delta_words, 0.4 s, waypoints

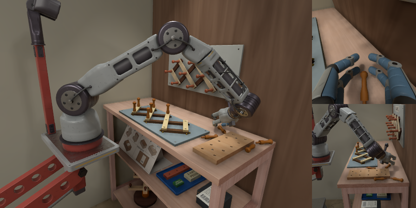R 337 331 862, -7 58 81, 100 0 9, 20, tips 19 -18 147, 18 18 146, -18 19 147, -18 -18 147. Base. Camera 371, 1 28 96, 100 -2 0

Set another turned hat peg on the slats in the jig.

R left 1 down 3 near 7 tipnear 27 tipright 2 open 1t500500500i500500500m500499500r500500500 B500500500
